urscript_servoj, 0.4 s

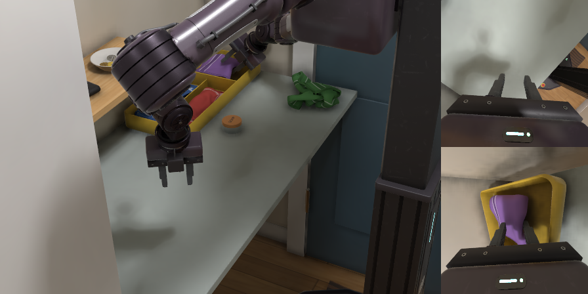R joints 22 10 49 38 -21 -24 56, 588 -492 47, 70 -9 -71, -71 0 -71, 36. L joints 55 74 -100 120 -38 -23 65, 325 231 163, 15 -22 -97, -82 -57 0, 42. Torso joints 887. Base. Camera -323 1167 995, 42 -72 -55, -88 -48 -3
servoj([0.3904, 0.1690, 0.8508, 0.6697, -0.3741, -0.4251, 0.9695]) # right
rq_move(171) # right
servoj([0.9523, 1.2882, -1.7422, 2.0940, -0.6655, -0.4074, 1.1401]) # left
rq_move(158) # left
set_torso([0.887])
set_base([0.000, 0.000, 0.0000])

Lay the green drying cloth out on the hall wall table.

servoj([0.2263, 0.0217, 0.8740, 1.0988, -0.4271, -0.6356, 1.0645]) # right
servoj([0.9525, 1.2871, -1.7420, 2.0929, -0.6663, -0.4069, 1.1405]) # left
set_base([0.000, 0.000, -0.0006])
